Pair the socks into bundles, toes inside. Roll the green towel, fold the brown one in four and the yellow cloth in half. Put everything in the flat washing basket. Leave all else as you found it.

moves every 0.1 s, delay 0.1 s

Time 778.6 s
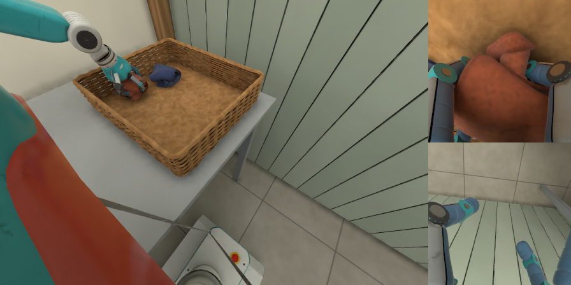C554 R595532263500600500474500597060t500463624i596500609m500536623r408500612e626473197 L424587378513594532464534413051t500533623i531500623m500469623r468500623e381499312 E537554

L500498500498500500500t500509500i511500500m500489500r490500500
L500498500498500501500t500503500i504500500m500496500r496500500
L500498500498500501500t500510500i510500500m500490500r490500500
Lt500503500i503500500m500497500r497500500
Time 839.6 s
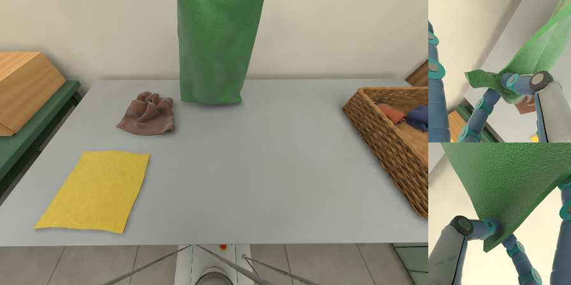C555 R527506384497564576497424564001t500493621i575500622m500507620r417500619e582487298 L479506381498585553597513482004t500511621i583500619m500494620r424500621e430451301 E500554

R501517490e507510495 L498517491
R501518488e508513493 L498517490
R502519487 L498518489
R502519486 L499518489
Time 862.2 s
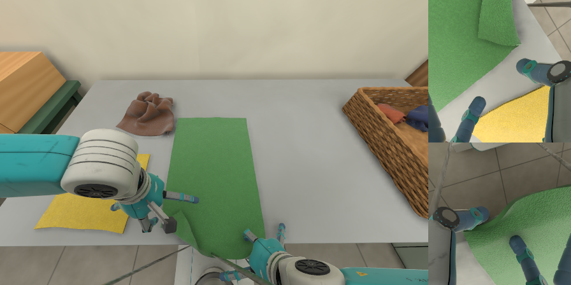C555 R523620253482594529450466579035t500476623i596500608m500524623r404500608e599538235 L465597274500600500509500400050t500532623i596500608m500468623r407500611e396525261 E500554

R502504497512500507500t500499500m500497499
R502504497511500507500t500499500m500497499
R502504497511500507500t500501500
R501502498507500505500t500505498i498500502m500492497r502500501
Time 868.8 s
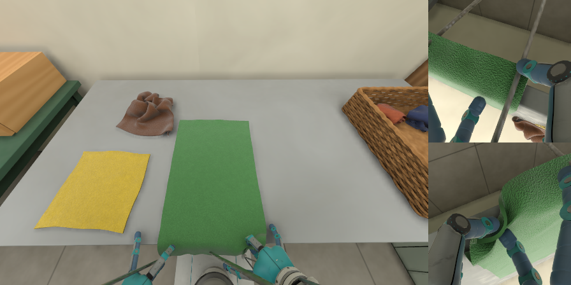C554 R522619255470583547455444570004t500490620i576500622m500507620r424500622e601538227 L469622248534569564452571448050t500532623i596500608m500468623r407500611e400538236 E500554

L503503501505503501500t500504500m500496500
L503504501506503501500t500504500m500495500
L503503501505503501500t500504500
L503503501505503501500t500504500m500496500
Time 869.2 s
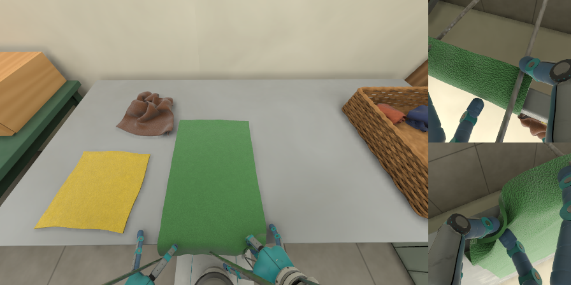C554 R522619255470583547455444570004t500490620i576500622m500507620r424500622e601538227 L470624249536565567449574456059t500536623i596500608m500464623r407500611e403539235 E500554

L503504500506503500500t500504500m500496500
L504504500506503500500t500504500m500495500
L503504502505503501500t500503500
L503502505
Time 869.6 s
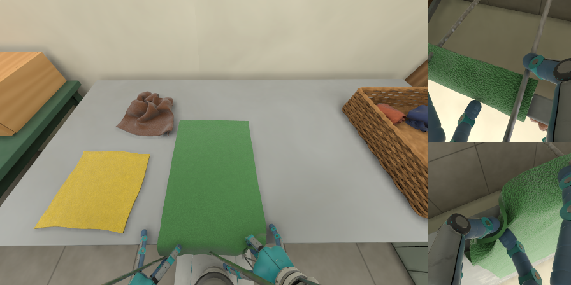C554 R522619255470583547455444570004t500490620i576500622m500507620r424500622e601538227 L471626249538559571447577465068t500541623i596500608m500459623r407500611e407541233 E500554

L504499507
L504498509t500501500
L504499509
L505499508
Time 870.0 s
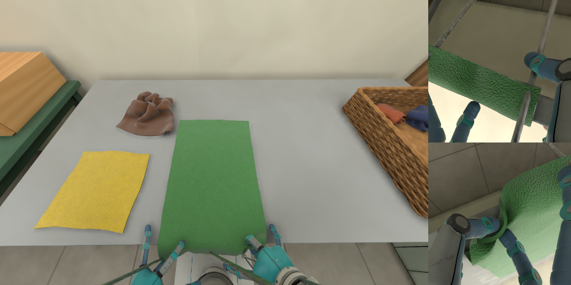C554 R522619255470583547455444570004t500490620i576500622m500507620r424500622e601538227 L473626252539559571446577465070t500542623i596500608m500458623r407500611e408541235 E500554

L505498508t500501500m500499500
L504498508
L504499508t500499500m500501500
L502498505500499499500t500495499i499500501m500507499r498500498
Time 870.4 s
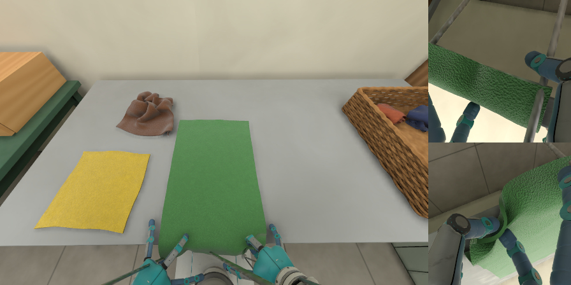C554 R522619255470583547455444570004t500490620i576500622m500507620r424500622e601538227 L475626255539559571446577465071t500542623i596500608m500458623r407500611e409541236 E500554

L500497501t500497500i501500500m500503500r497500497
L498497499499498498500t500495499i500500501m500507499r497500498
L498496498499498498500t500487497i497500503m500518496r499500499
L498496498499498498500t500478494i495500504m500530490r502500502
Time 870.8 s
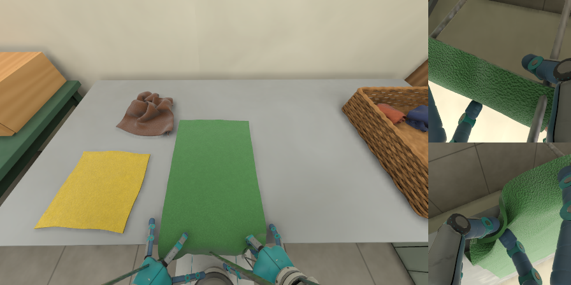C554 R522619255470583547455444570004t500490620i576500622m500507620r424500622e601538227 L475625256538559571449578464060t500537622i597500608m500464622r406500611e408541236 E500554

L498497499499499498500t500476492i493500506m500532486r505500504
L497498499498499498500t500484495i493500505m500524490r505500504
L496499498498498498500t500494500i495500503m500514496r505500504
L495499498t500497500i496500502m500508499r506500504
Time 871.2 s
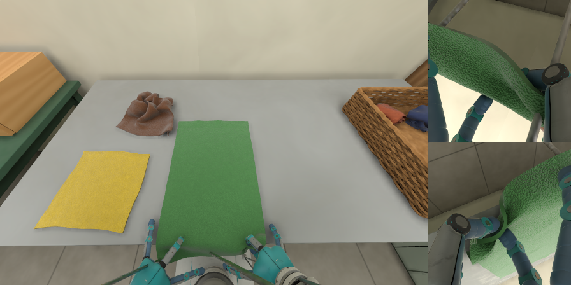C555 R522619255470583547455444570004t500490620i576500622m500507620r424500622e601538227 L475623255539558571453579461027t500520620i587500616m500480619r411500614e407540236 E500554

L495498497499498499500t500499500i494500503m500505500
Lt500499500i494500503m500503500
Lt500501501i494500503m500501501r503500502
L499500500t500502502i499500501m500500501r501500501
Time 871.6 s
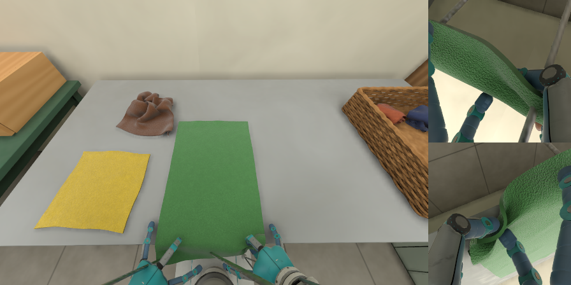C554 R522619255470583547455444570004t500490620i576500622m500507620r424500622e601538227 L474623254539558572455579460028t500520621i580500620m500479621r416500618e406540235 E500554

Lt500503502i504500498m500500501r499500499
Li507500496m500500501r496500497
Li507500496r494500496
Li507500496
Li505500496m500501500r496500497
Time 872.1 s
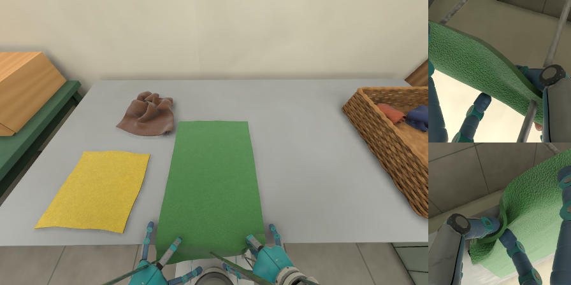C554 R522619255470583547455444570004t500490620i576500622m500507620r424500622e601538227 L473623254538558571455579460032t500522623i587500616m500477623r412500615e406540235 E500554

L500499500499500500500i503500497r498500498e501499504
L499498498498499499500t500502500i503500497m500499500r497500497
L499496497498498499500t500501500i503500497r493500494
L498496496498498499500
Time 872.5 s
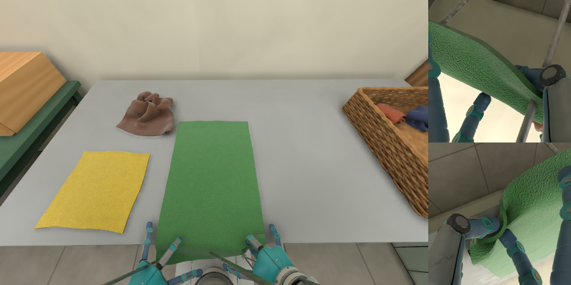C555 R522619255470583547455444570004t500490620i576500622m500507620r424500622e601538227 L473623254538559571456579458034t500523623i589500615m500477623r411500615e405540236 E500554

L498496496497499499500i508500494m500502500
L498496496497498498500t500492497i506500495m500513495r497500497
L499496497497498498500t500500501i507500494m500501500r497500497
L499497497497498499500t500498501m500502501
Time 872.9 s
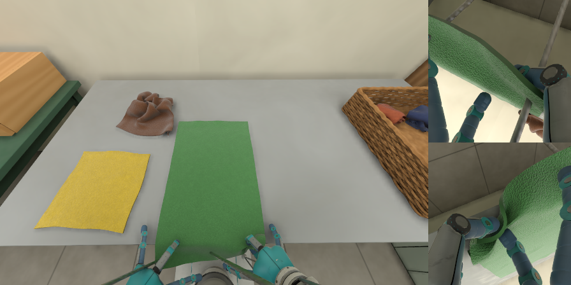C554 R522619255470583547455444570004t500490620i576500622m500507620r424500622e601538227 L472622252538561570458578454029t500522622i592500613m500480622r407500611e404539235 E500554

L499498498496498500500t500499502m500500503
L499498497496497500500t500496500m500502501
L500498498496497500500t500495500m500505500
L500498498496498500500t500495500m500506500
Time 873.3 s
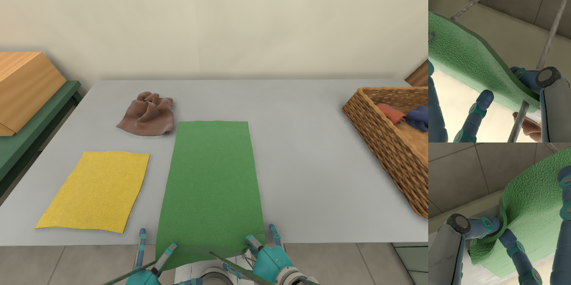C554 R522619255470583547455444570004t500490620i576500622m500507620r424500622e601538227 L472621250535565567461576448023t500518623i594500610m500482623r407500612e402539235 E500554

L499498498496498500500t500495500
L499498498496497500500t500495500m500505500
L500498498496498499500t500497499m500503498
Lt500491495i500500499m500515492r498500498
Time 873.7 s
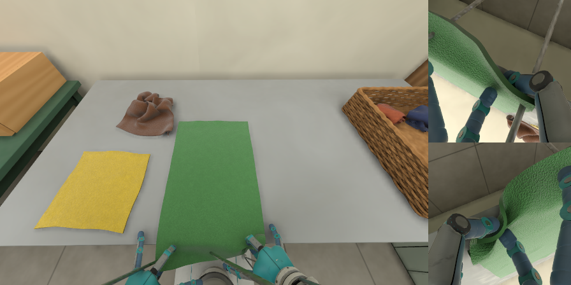C554 R522619255470583547455444570004t500490620i576500622m500507620r424500622e601538227 L472620249533569564463572442011t500512623i594500610m500488623r407500612e401538235 E500554

L499499500t500485491i497500502m500523485r501500501
Lt500485490i495500504m500523484r503500503
Lt500481486i495500504m500528477r504500503
Lt500480486i497500502r505500503
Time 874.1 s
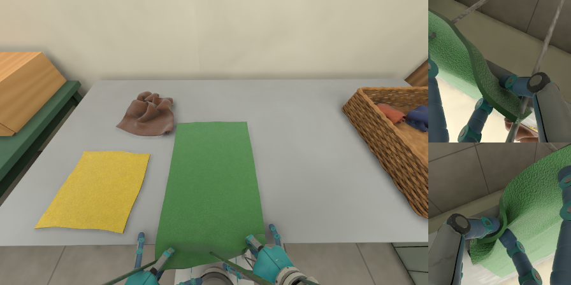C554 R522619255470583547455444570004t500490620i576500622m500507620r424500622e601538227 L472620249534569564463572441002t500509621i588500615m500493621r410500614e401538235 E500554

Li498500501m500528476r504500503
Li498500501r505500503
Li496500502r505500503
Li495500503r503500502
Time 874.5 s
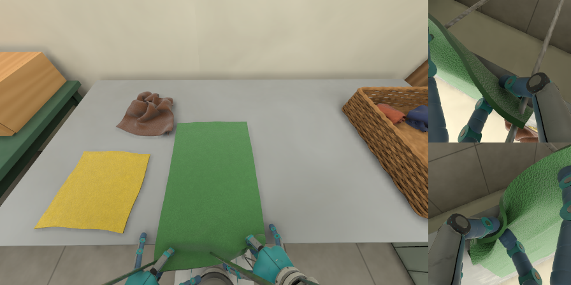C554 R522619255470583547455444570004t500490620i576500622m500507620r424500622e601538227 L472620249534569564463572441002t500508621i585500617m500493621r416500618e401538235 E500554

Li495500503r503500502
Li495500502
Lr501500501
Li497500501
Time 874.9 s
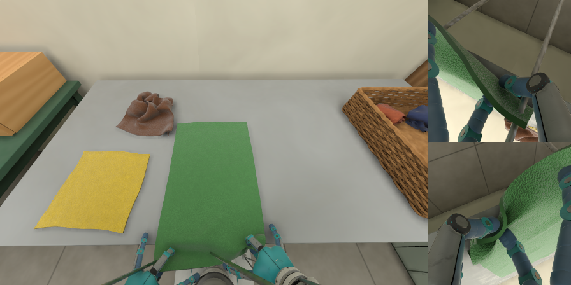C554 R522619255470583547455444570004t500490620i576500622m500507620r424500622e601538227 L472620249534569564463572441002t500508621i579500620m500493621r419500620e401538235 E500554

Li497500501r499500499
Lr497500498
hold
hold
hold
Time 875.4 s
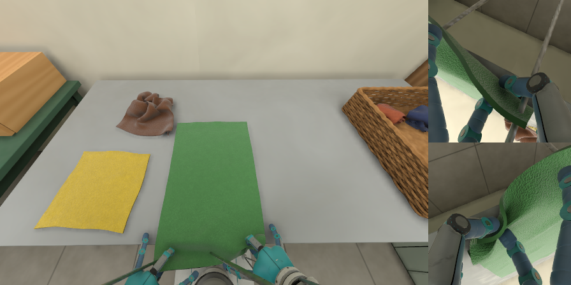C554 R522619255470583547455444570004t500490620i576500622m500507620r424500622e601538227 L472620249534569564463572441002t500508621i575500621m500493621r418500619e401538235 E500554

R500495501498502498500 L500495501496497502500
R500491498496504497500 L499491502491494504500e497497508
R500490496494505497500 L499489502489493504500
R501490494494505497500 L500490502489494504500
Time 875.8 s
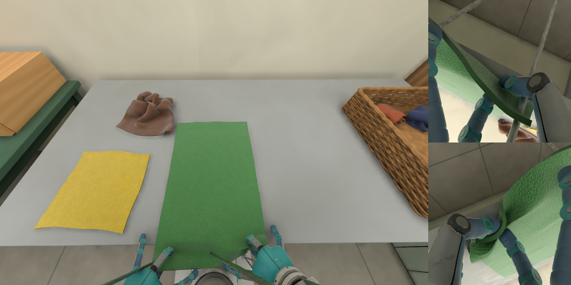C555 R522617254475586543457450575003t500491620i576500622m500507620r424500622e601538227 L471618249527577558465564431002t500509621i575500621m500493620r417500619e399537237 E500554

R501490495494505497500i499500500 L500490502489494504500
R500491496494505497500 L500490502489494503500t500480485
R500491499494505496500e496501506 L500491503489494503500m500528477
R500491500493505496500 L500492504489494504500
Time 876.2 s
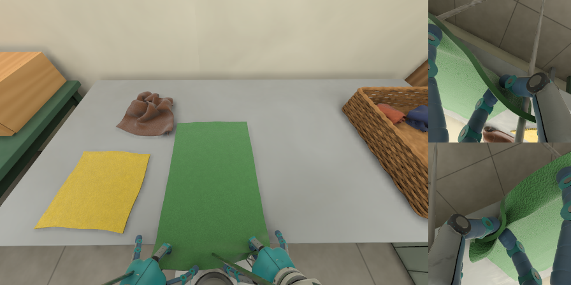C555 R523613252482591537460459582003t500490621i575500622m500507620r424500622e600539228 L471614250518587546468549419002t500509621i575500621m500494620r417500619e398536241 E500554

R500491500492506497500 L500492504489493504500
R500491501491506497500t500520486 L501493504488493503500e503497513
R500491504490506497500 L501493505488494503500
R499492506490507497500 L500493506488494503500
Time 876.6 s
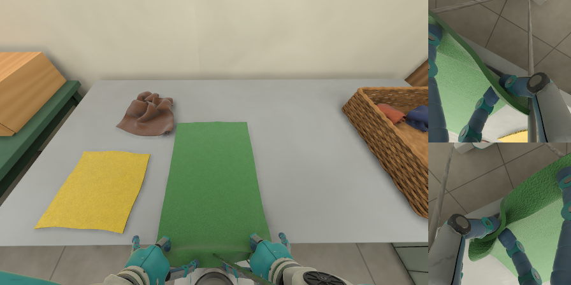C554 R523610252488595527465470589003t500490621i575500622m500507619r424500622e599539230 L471612251511594533474535410002t500509621i575500621m500494620r417500619e399535244 E500554

R499492508490507497500 L500493507489493503500
R500492508491507497500 L500494507489493503500
R500492510491507497500 L500494508488494503500
R499492512490507496500 L500495509488494502500
